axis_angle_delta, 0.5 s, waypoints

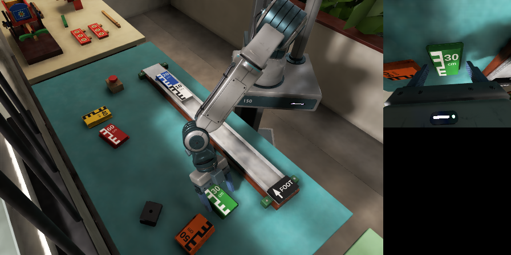R 613 -172 26, 33 36 -87, -72 69 1, 87. Base. Camera 998 -218 785, -65 -6 -75, -9 100 -1

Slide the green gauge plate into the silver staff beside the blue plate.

position: -0.3 -0.1 1.1; gripper: 4.5
